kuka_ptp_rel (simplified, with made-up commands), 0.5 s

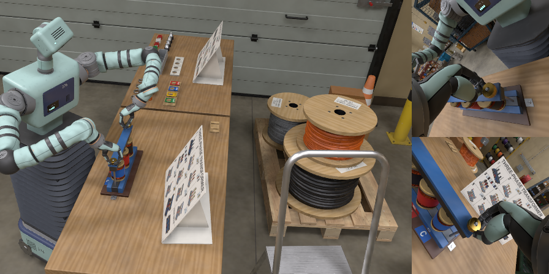R joints 67 59 -40 109 -132 86 173, 539 -154 994, 1 0 -100, 76 65 1, 12, tips 8 27 103, 15 57 105, 4 47 102. L joints 96 62 -78 104 156 -80 -45, 425 85 997, -1 -1 -100, 53 85 -1, 0, tips 7 -45 98, 18 -51 106, 6 -49 105. Torso joints 215. Base. Camera 1469 -1170 2085, -37 73 -58, 87 49 6

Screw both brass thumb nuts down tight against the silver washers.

R: PTP_REL {A1 -0.30, A2 -0.16, A3 0.34, A4 -1.07, A5 1.60, A6 -0.62, A7 -2.21}
R: GRIP(29.9)
R: SET_thumb({thumb_x 0.6, thumb_y -13.3, thumb_z 1.2})
R: SET_index({index_x 1.3, index_y 12.5, index_z 0.7})
R: SET_middle({middle_x 0.8, middle_y 12.5, middle_z 1.4})
L: PTP_REL {A1 0.22, A2 0.05, A3 -0.25, A4 0.46, A5 -0.93, A6 0.90, A7 1.33}
L: GRIP(48.2)
L: SET_thumb({thumb_x 1.7, thumb_y 39.5, thumb_z 4.2})
L: SET_index({index_x 2.6, index_y -18.3, index_z 2.3})
L: SET_middle({middle_x 1.2, middle_y -17.6, middle_z 3.1})
SET_base({forward 0.0, left 0.3, turn_left 0.08})
